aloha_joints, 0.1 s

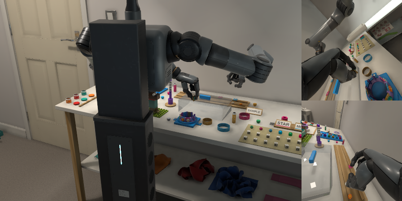R joints 11 69 -11 90 112 -65 -39, 527 -378 122, -12 32 -94, 74 66 13, 10, tips 17 28 108, 26 65 109, 6 44 75, -13 40 66. L joints 51 28 -84 123 32 -40 22, 300 -206 131, 4 -29 -96, 1 96 -29, 0, tips 16 -36 123, 24 -56 125, 6 -45 63, -14 -43 56. Torso joints 651. Base. Camera -1179 -463 725, 88 29 -38, 30 -95 -3
[0.885, 0.497, -1.461, 2.154, 0.554, -0.698, 0.381, 0.00, 0.016, -0.036, 0.123, 0.024, -0.056, 0.125, 0.006, -0.045, 0.063, -0.014, -0.043, 0.056, 0.184, 1.209, -0.184, 1.574, 1.953, -1.132, -0.680, 0.11, 0.017, 0.028, 0.108, 0.026, 0.065, 0.109, 0.006, 0.044, 0.075, -0.013, 0.040, 0.066, 0.651, 0.000, 0.000, 0.000]

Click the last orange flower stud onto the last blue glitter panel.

[0.967, 0.450, -1.542, 2.110, 0.704, -0.682, 0.295, 0.00, 0.019, -0.046, 0.120, 0.023, -0.047, 0.121, 0.006, -0.045, 0.063, -0.013, -0.043, 0.056, 0.204, 1.194, -0.232, 1.544, 1.851, -1.114, -0.793, 0.11, 0.017, 0.028, 0.107, 0.025, 0.064, 0.109, 0.006, 0.044, 0.075, -0.013, 0.040, 0.066, 0.651, 0.000, 0.000, 0.000]
